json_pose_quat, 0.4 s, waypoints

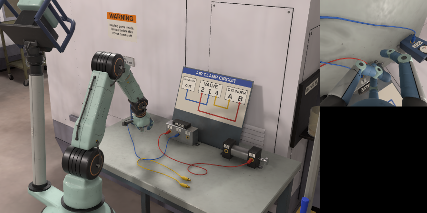R 515 175 99, 42 26 -87, 74 45 50, 38, tips 0 28 102, 23 14 146, -23 14 147. Base. Camera -734 -939 958, 72 57 -40, 62 -78 -1
{"arm": {"position": [0.515, 0.175, 0.099], "rotation": [0.123, 0.474, 0.843, 0.225], "gripper": 0.038, "thumb": [0.000, 0.028, 0.102], "index": [0.023, 0.014, 0.146], "middle": [-0.023, 0.014, 0.147]}, "base": [0.000, 0.000, 0.000]}

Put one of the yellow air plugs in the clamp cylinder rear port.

{"arm": {"position": [0.471, 0.030, 0.099], "rotation": [0.064, 0.265, 0.934, 0.232], "thumb": [0.000, 0.028, 0.101], "middle": [-0.023, 0.013, 0.147]}}
